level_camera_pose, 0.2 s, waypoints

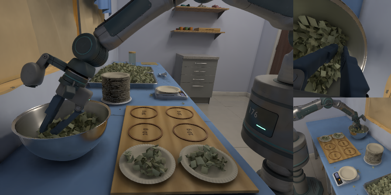R -270 242 404, -47 83 -29, -88 -48 3, 13. Base. Camera 342, 1 33 94, 100 -3 0
R433561351453583471412452503013 B500500500

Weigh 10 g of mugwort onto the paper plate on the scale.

R433556353443580482418442500013 B500499500
